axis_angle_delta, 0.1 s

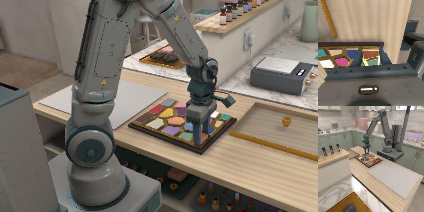R 374 -140 39, 0 0 -100, -100 -4 0, 49. Camera -382 -544 609, 71 53 -47, 57 -82 -5

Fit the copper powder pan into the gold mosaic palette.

position: 0.0 0.0 -0.6; rotation: -0.50 -0.74 -0.45 0.1; gripper: 3.9
